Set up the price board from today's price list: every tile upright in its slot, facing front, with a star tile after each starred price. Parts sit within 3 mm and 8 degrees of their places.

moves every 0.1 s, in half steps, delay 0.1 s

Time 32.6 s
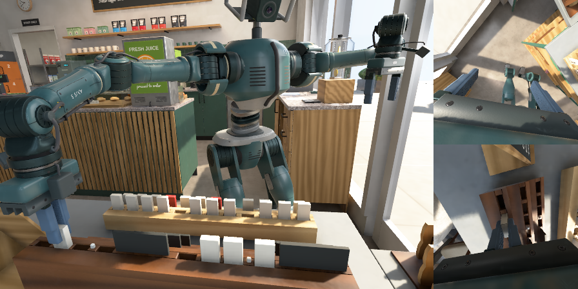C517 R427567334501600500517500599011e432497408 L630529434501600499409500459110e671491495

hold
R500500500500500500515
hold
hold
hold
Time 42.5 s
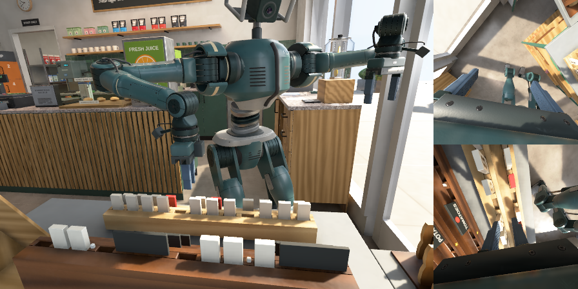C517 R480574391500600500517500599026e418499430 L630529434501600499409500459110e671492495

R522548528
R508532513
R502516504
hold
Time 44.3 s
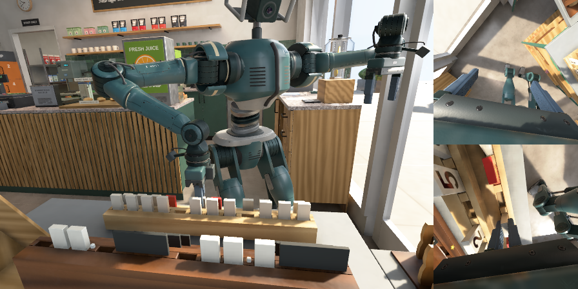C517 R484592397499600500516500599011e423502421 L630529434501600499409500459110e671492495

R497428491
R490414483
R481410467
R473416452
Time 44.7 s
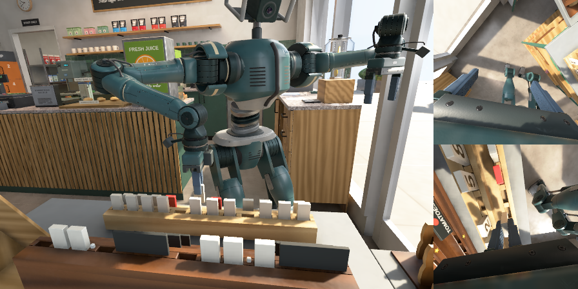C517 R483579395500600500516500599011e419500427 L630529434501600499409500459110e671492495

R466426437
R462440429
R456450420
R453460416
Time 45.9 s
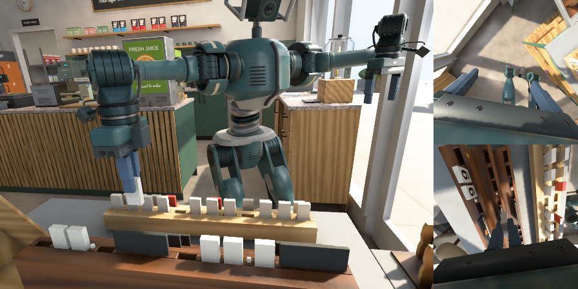C517 R455550343501600501516499599011e429496412 L630529434501600499409500459110e671492495

R463498435
R475506458
R488508479
R497504493498500499500
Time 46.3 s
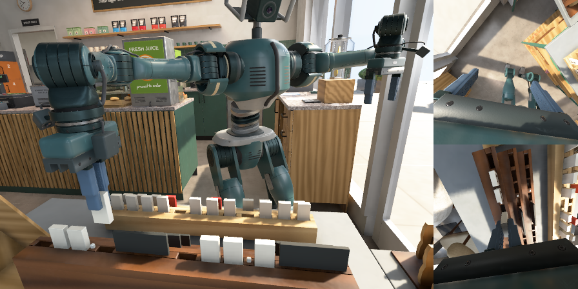C517 R449550331501600501516499599011e434495405 L630529434501600499409500459110e671492495

hold
hold
R499518502
R496538502
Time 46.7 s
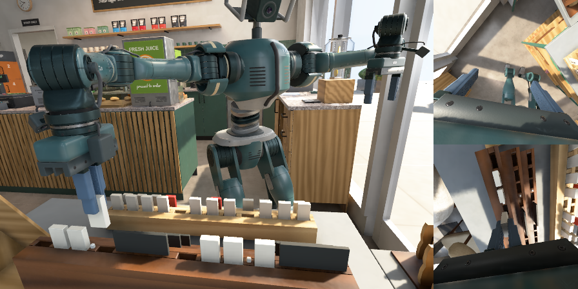C517 R449551330501600500516500599011e435495405 L630529434501600499409500459110e671492495

R495552504
R498554503
R500544500499500502500
R500532500
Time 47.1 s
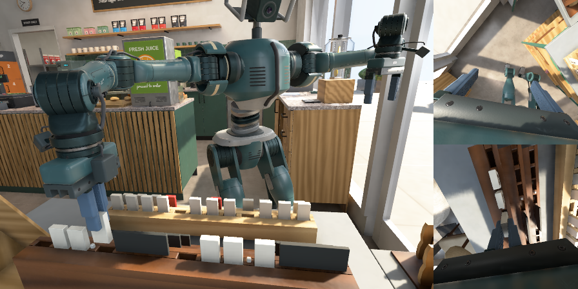C517 R448560331501600500517500599011e435498405 L630529434501600499409500459110e671492495

R500526500
R499524502
hold
R499504502
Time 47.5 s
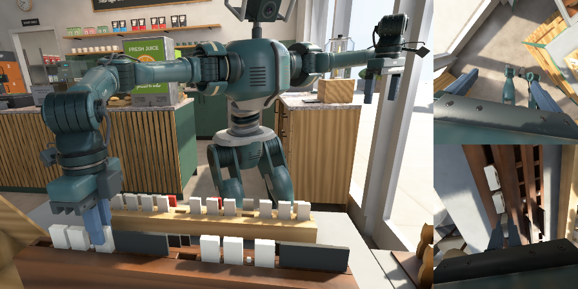C517 R448567331501600499516501599011e435499405 L630529434501600499409500459110e671492495

hold
hold
R499502502502500501515
hold
hold
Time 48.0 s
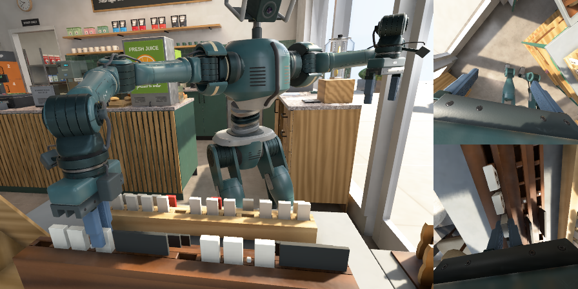C517 R448567331500600500517500599017e435499405 L630529434501600499409500459110e671492495

hold
R501486498
R501466498
R509444509
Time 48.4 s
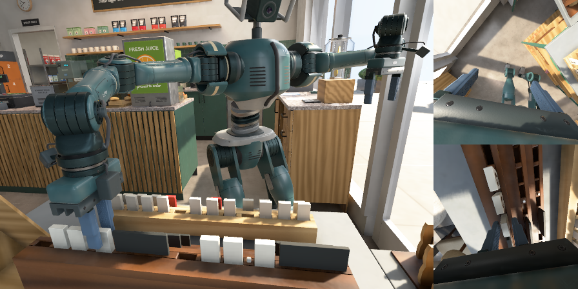C517 R448565331500600500516500599026e435499405 L630529434501600499409500459110e671492495

R521428527
R537434545
R552462565
R560492578
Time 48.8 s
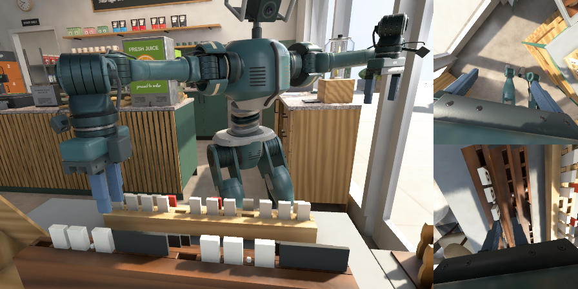C517 R453552338500600500516500599026e431496409 L630529434501600499409500459110e671492495

R562514582
R563526581
R563534581
R562540580
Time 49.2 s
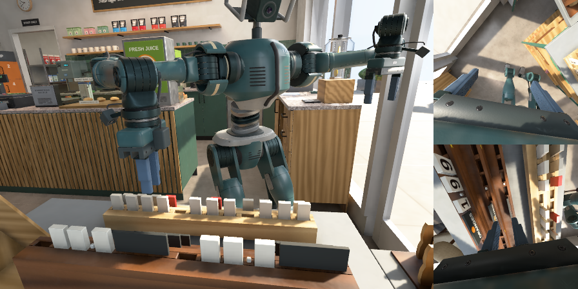C517 R468556357499600500516501599026e424498419 L630529434501600499409500459110e671492495

R562544580
R560544578
R560544578
R561546577
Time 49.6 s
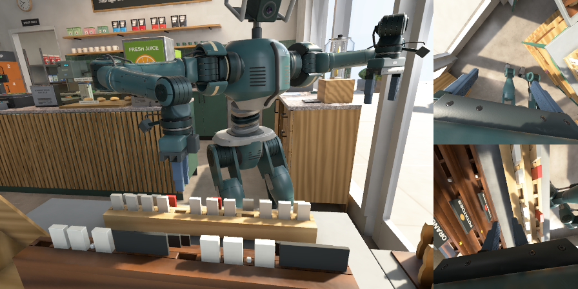C517 R479564372499600500517500599026e422499421 L630529434501600499409500459110e671492495

R559548576
R555550572
R552554568e518504471 Le499500502
R542554556
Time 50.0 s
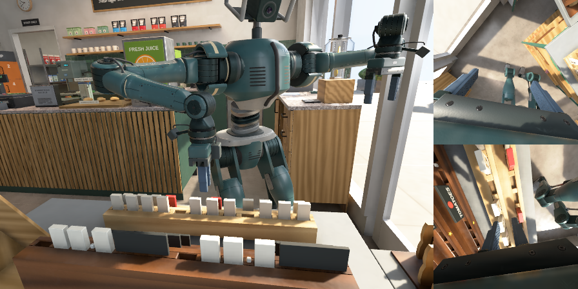C517 R491575388499600500517500599026e424500419 L630529434501600499409500459110e671492495

R526544533
R512532518
hold
hold
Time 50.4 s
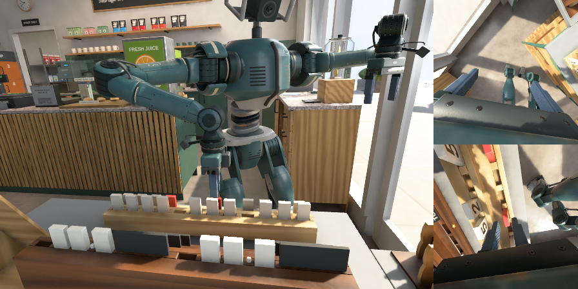C517 R495583395499600500517500599026e428501413 L630529434501600499409500459110e671492495

hold
hold
R501512498500498500500
R501524498
R500532500
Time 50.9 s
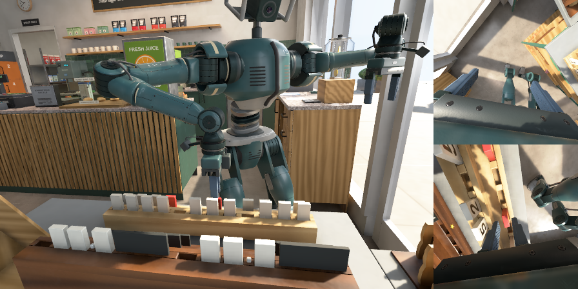C517 R496585395499600500516500599026e428502413 L630529434501600499409500459110e671492495

R500534500
R500530500
R500522500500500500474
R498512499
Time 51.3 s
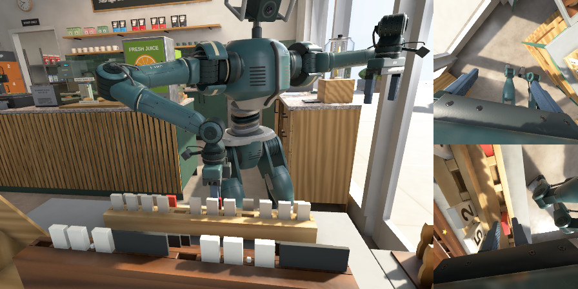C517 R496592395499600500516500599024e430504411 L630529434501600499409500459110e671492495

R500506500
hold
hold
R500480500
R501454498
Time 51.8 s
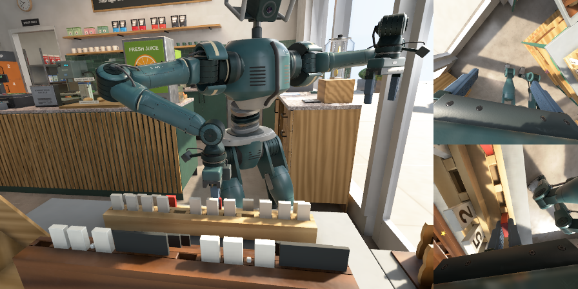C517 R496592395499600500516500599011e430504410 L630529434501600499409500459110e671492495

R500426490
R497410481
R492408463
R490416444
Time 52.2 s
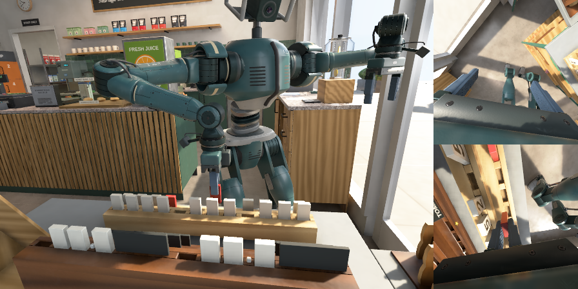C517 R495578393499600500516500599011e427501414 L630529434501600499409500459110e671492495

R488432423
R487450410
R484468401e519486472 Le499500502
R482480397498502499500
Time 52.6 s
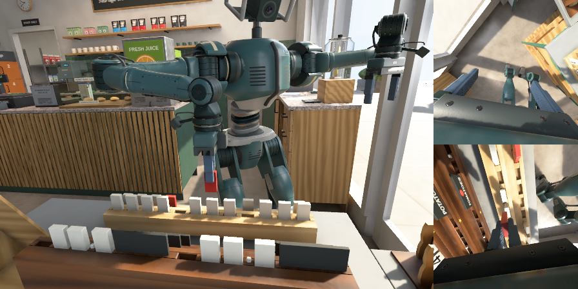C517 R493563378500600500515500599011e427498413 L630529434501600499409500459110e671492495

R481486394498502499500
R482494397
R483500398
R484504404
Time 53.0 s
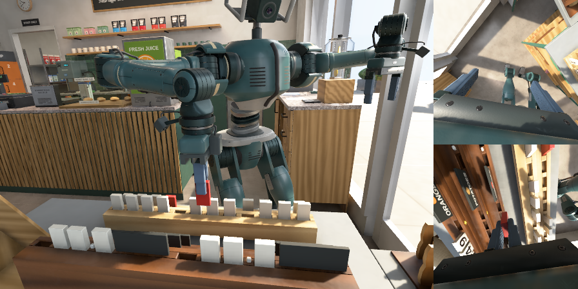C517 R489560353501600501516499599011e436496404 L630529434501600499409500459110e671492495

R487510425
R491516450
R494512477
hold
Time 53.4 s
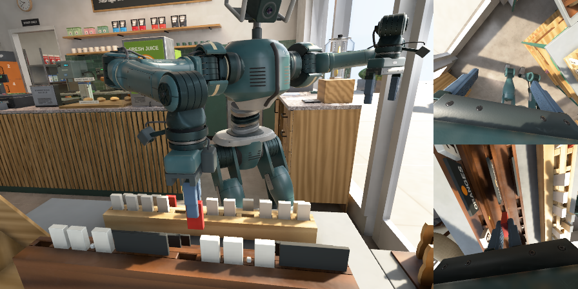C517 R487561339501600501516499599011e442497399 L630529434501600499409500459110e671492495

R500500500
hold
R500504500
R500520500
